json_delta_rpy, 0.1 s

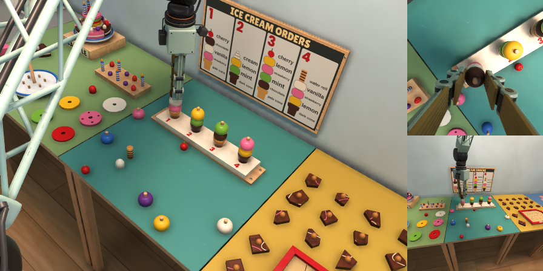R 829 395 146, 0 0 -100, -64 -77 0, 41. Camera 62 -288 883, 60 43 -67, 64 -76 9

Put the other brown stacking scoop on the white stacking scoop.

{"arm": {"position": {"x": 0.1, "y": 0.0, "z": -1.1}, "grip": 0.18}}
